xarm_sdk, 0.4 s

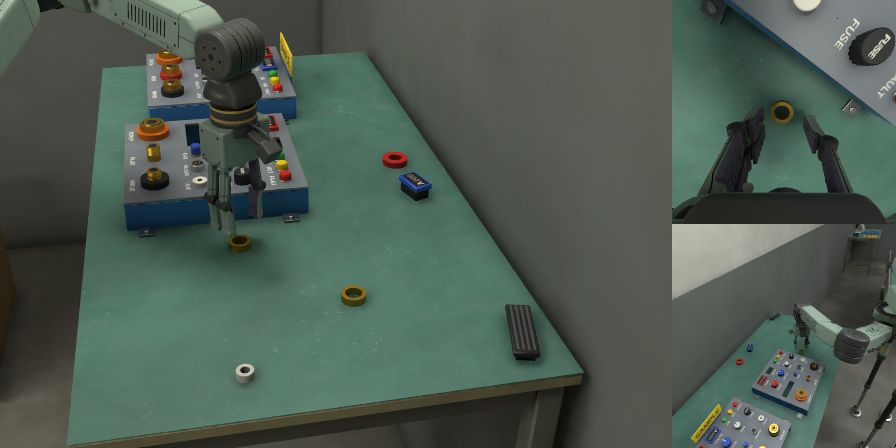R 613 -50 57, 0 0 -100, 97 26 0, 48. Base. Camera 220 -1000 664, 43 74 -52, 87 -50 1
arm.set_servo_cartesian([613.5, -50.3, 56.5, -179.9, -0.1, 105.1])
arm.set_gripper_position(340)
base.move(0.0, 0.0, 0.0)

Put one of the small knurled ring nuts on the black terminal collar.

arm.set_servo_cartesian([613.2, -50.4, 45.8, -180.0, 0.1, 108.1])
base.move(0.1, 0.0, 0.0)
